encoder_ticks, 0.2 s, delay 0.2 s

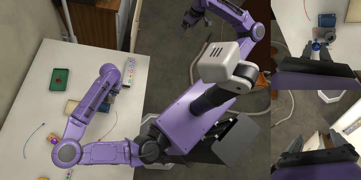R joints 155 77 58 118 -4 -146 101, 367 -336 269, 0 0 -100, 0 100 0, 94. L joints 113 55 78 126 -41 -108 40, 393 167 124, 0 0 -100, 90 45 0, 29. Torso joints 649. Base. Camera 110 334 949, 24 -30 -92, -66 -75 7
3815,2920,2708,3386,2004,388,3194,94,3338,2678,2937,3478,1587,824,2498,29,649,0,0,2048

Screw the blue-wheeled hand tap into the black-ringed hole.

3816,2920,2708,3385,2005,387,3195,94,3214,2685,3067,3478,1589,735,1857,23,648,0,0,2048
